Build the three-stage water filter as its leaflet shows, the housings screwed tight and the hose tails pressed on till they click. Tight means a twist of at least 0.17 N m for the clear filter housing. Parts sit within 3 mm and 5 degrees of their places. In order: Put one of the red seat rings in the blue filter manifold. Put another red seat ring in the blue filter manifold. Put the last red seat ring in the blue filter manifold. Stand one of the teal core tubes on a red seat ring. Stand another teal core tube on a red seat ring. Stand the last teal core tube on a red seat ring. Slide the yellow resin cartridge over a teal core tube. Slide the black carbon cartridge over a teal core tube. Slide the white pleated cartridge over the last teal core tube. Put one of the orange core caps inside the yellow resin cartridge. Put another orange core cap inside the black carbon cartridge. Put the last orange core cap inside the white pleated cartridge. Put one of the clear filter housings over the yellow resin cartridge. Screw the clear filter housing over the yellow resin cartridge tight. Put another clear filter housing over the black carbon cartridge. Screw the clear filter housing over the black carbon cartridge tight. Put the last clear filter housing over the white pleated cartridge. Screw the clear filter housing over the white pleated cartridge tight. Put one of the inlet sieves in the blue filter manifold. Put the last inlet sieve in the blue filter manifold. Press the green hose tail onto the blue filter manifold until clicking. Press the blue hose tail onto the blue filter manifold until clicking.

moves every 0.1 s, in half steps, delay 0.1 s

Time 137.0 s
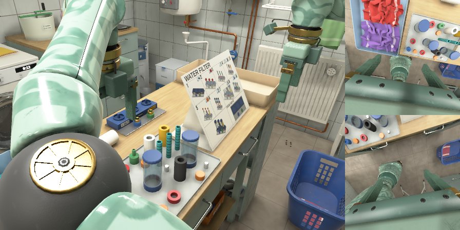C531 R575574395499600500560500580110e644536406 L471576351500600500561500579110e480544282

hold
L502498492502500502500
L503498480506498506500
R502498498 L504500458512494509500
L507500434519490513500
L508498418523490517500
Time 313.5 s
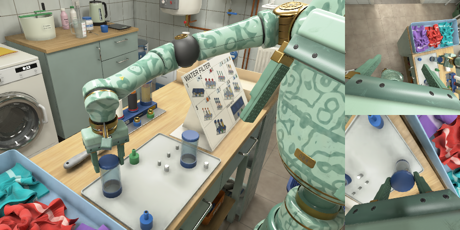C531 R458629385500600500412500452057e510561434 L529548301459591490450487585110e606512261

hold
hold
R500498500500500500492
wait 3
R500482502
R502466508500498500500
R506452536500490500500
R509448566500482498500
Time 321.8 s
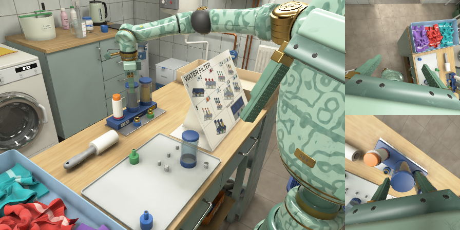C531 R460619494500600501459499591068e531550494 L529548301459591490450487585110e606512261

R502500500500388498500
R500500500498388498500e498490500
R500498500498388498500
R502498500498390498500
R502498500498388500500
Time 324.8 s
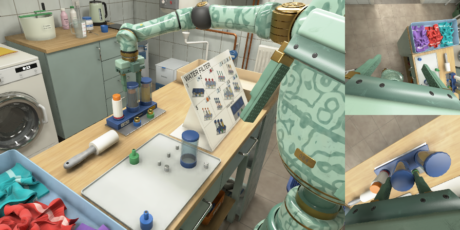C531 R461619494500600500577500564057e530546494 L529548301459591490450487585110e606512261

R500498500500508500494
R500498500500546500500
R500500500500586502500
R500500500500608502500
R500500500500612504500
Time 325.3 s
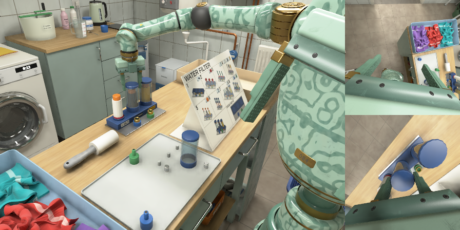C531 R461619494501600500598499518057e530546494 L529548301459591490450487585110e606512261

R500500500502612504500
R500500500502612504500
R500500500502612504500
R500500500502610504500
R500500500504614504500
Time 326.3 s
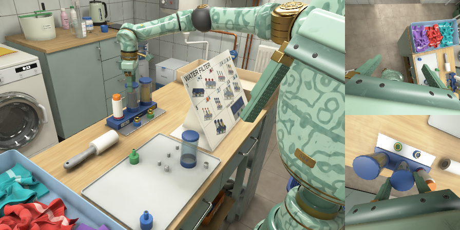C531 R460619494499600498462498407057e531548495 L529548301459591490450487585110e606512261

R502500500504612500500
R502502500504612500500
R502502500502612500500
R502502500502612500500
R502502500500614500500
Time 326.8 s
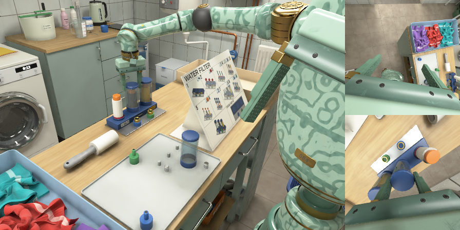C531 R460619494499600500404499473057e531548495 L529548301459591490450487585110e606512261

R502502500500612500500
R500502500500612500500
R500502500500614502500
R500502500502612502500
R500502500502614502500
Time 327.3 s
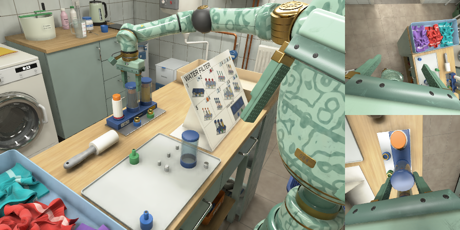C531 R461620494500600499433501574057e531549494 L529548301459591490450487585110e606512261

R500502500502612502500
R500502500502604502500
R500502500502566502500
R500502500502526502500
hold
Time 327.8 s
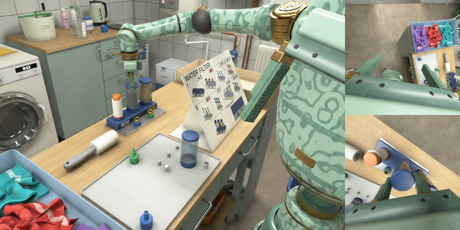C531 R461620494500600499487501599057e531550494 L529548301459591490450487585110e606511261

hold
R500502500502500500512
hold
R500500500
hold
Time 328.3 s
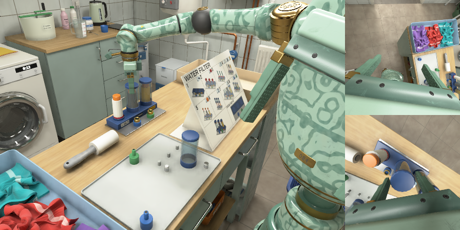C531 R460620494500600499488501599069e531550494 L529548301459591490450487585110e606512261

R502498500502492500500
R500498500500454500500
R500498500500414500500
R500500502500392498500e498490498
R502500502500388498500
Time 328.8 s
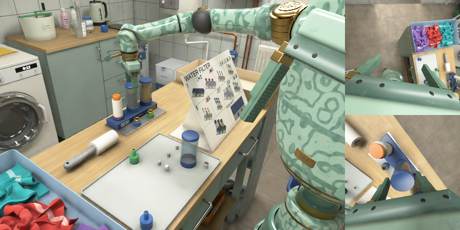C531 R460620494500600500440500580069e531549494 L529548301459591490450487585110e606511261

R500498500498388498500
R502498500498390498500
R500498500500388498500
R500500500500386500500
R500500498500388500500
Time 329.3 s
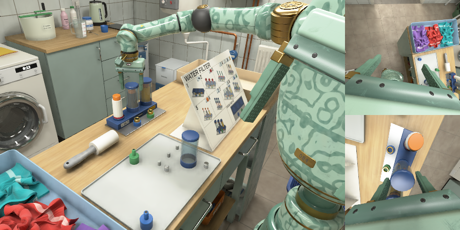C531 R460620494500600500400500492069e531548494 L529548301459591490450487585110e606511261

R502498500500386498500
R502498502500388498500
R500500500498388498500
R500500500498386498500
R500498500500386498500
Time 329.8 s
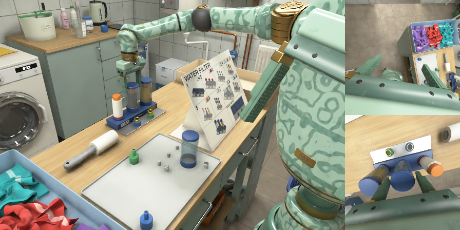C531 R460620494500600500464500407069e531548494 L529548301459591490450487585110e606511261

R502498500500388498500
R502498500498388498500
R502500500498388498500
R500500500500388500500
R500498500500386500500
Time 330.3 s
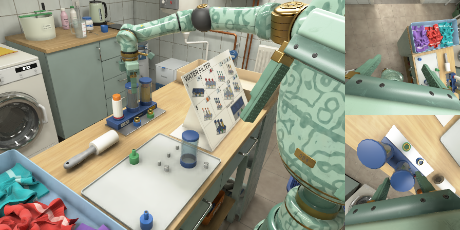C531 R460620494500600500560500420069e531548494 L529548301459591490450487585110e606511261

R500498500498386498500
R500498500498388498500
R500500500500388498500
R502500502500388498500e498490498
R502500500500388498500
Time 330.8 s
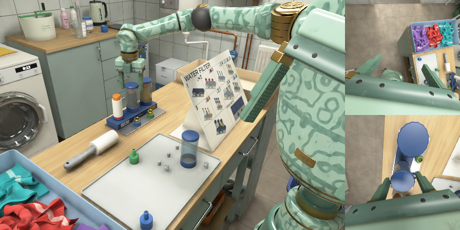C531 R461620494500600500600500499069e530547494 L529548301459591490450487585110e606511261

R500498500498388498500
R500498500500394498500
R500498500500430500500
hold
hold
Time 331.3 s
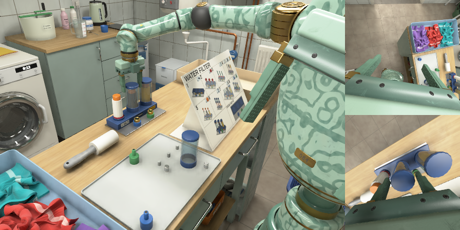C531 R460620494499600500576500565069e531546494 L529548301459591490450487585110e606511261

R502500500500500500483
hold
hold
R500498500
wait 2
R500498500500508500500
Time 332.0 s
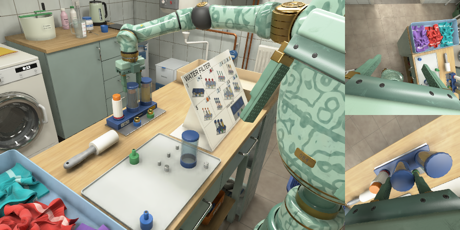C531 R461620494499600500576500565057e531546494 L529548301459591490450487585110e606511261

R500498500500546500493
R500498500500586500504
R500498500500608502500
R500498500500612502500
R500498502502612502500
